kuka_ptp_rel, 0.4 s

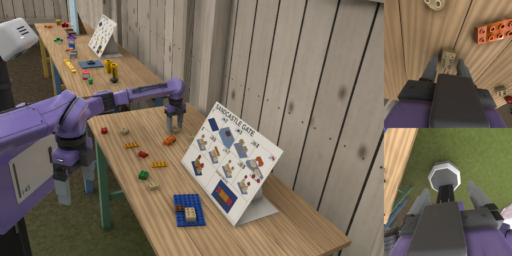R joints 152 40 68 116 -5 -110 103, 341 -109 1011, 0 0 -100, 0 -100 0, 94. L joints 142 105 53 69 -64 -122 -30, 319 735 772, 0 0 -100, -63 -77 0, 48. Torso joints 573. Base. Camera 779 -699 1551, -22 86 -46, 96 28 6

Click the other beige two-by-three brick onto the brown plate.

L: PTP_REL {A1 -0.20, A2 0.18, A3 -1.18, A4 -0.22, A5 -0.78, A6 2.09, A7 -1.23}
